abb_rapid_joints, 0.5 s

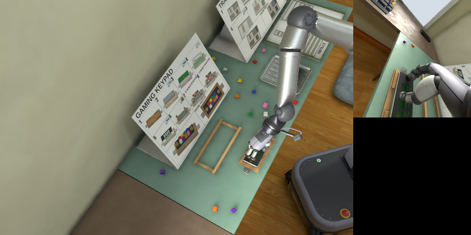R joints 122 21 40 110 58 34 -89, 507 -1 51, 1 1 -100, 95 32 1, 40, tips 12 13 104, 21 65 105, 6 66 105, -8 34 55. Torso joints 745. Base. Camera 816 546 1312, -4 -53 -85, -97 24 -10
MoveAbsJ [122.3,20.7,40.1,110.3,58.2,34.0,-88.6], vmax, fine, tool0;
g_MoveTo 39.9;
Set_thumb [12.2,13.1,104.3];
Set_index [20.5,64.9,104.9];
Set_middle [5.9,66.4,104.7];
Set_ring [-8.1,33.9,55.4];
Set_torso [744.9];
Set_base [0.0,0.0,0.0];

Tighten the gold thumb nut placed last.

MoveAbsJ [110.8,-3.1,50.6,81.9,91.2,80.6,-44.6], vmax, fine, tool0;
g_MoveTo 40.6;
Set_thumb [12.3,13.2,104.3];
Set_index [19.4,67.6,105.7];
Set_middle [5.7,66.2,105.1];
Set_ring [-8.1,33.9,55.5];
Set_torso [744.0];
Set_base [0.2,0.0,0.0];
